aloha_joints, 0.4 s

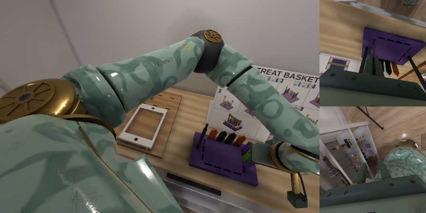R joints -2 46 -80 66 -98 -37 77, 147 -299 538, 54 37 -76, -69 -32 -65, 34. L joints 101 7 -110 97 -136 99 -82, 468 27 930, 28 21 -94, -58 82 1, 4. Torso joints 334. Base. Head 54 47. Camera 115 64 1370, 40 55 -73, 81 -59 0
[1.755, 0.130, -1.919, 1.701, -2.370, 1.734, -1.433, 0.03, -0.028, 0.797, -1.392, 1.148, -1.717, -0.644, 1.350, 0.31, 0.334, 0.000, 0.000, 0.000, 0.938, 0.816]

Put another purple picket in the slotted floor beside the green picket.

[1.728, 0.130, -1.925, 1.692, -2.387, 1.714, -1.410, 0.00, -0.028, 0.797, -1.392, 1.148, -1.717, -0.645, 1.350, 0.31, 0.334, 0.000, 0.000, 0.000, 0.938, 0.816]
